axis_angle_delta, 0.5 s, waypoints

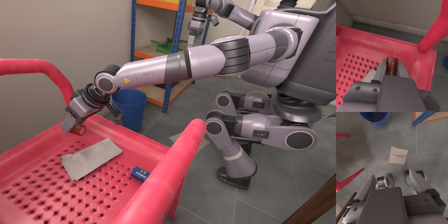R 402 32 667, 0 0 -100, 0 -100 0, 94. L 540 680 495, 55 22 -81, 14 -98 -17, 32. Camera 151 941 842, 28 -79 -54, -89 -42 15

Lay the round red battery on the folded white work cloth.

right position: 0.0 0.0 0.0
left position: -6.3 0.2 0.3; rotation: -0.59 -0.12 0.80 10.1; gripper: 2.2
